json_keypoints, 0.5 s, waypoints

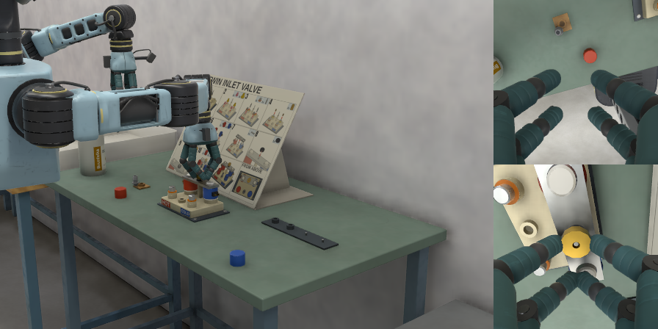R 513 48 868, -1 -9 -100, 100 -9 0, 18, tips 18 -17 130, 19 18 130, -19 7 130, -19 -4 131. L 401 284 1033, 0 0 -100, -17 -99 0, 24, tips 19 20 131, 19 -20 131, -19 -19 131, -19 19 131. Base. Camera -226 -1439 1354, 49 83 -27, 86 -51 -1
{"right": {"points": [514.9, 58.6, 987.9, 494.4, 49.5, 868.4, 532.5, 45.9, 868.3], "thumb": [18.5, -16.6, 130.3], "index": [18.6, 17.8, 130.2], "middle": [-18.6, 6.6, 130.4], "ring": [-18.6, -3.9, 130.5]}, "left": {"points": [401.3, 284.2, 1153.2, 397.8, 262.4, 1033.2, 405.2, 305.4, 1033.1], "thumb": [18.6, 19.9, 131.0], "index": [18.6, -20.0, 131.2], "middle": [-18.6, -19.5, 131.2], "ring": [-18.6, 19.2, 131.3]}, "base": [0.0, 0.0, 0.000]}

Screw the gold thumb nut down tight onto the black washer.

{"right": {"points": [508.5, 64.1, 988.0, 494.4, 72.4, 868.5, 500.9, 49.8, 868.5], "thumb": [18.6, -3.7, 125.3], "index": [18.6, 0.0, 123.2], "middle": [-18.6, -12.3, 120.4], "ring": [-18.6, 15.9, 119.6]}, "left": {"points": [401.5, 284.4, 1153.0, 397.9, 262.5, 1033.1, 405.4, 305.8, 1033.0], "thumb": [18.6, 20.0, 131.8], "middle": [-18.6, -19.1, 131.4], "ring": [-18.6, 19.5, 131.3]}, "base": [0.1, 0.0, 0.000]}
